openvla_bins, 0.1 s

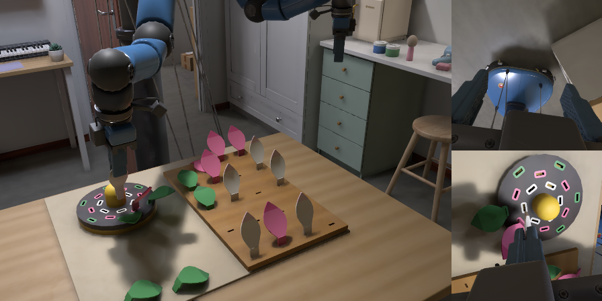R -222 38 907, -8 81 58, -53 -53 66, 3. L 376 -322 1470, 3 89 45, -19 45 -87, 94. Base. Camera 581, -3 -89 -45

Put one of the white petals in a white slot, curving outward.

127 133 131 130 130 130 11 128 128 128 128 128 128 255 128 128 128
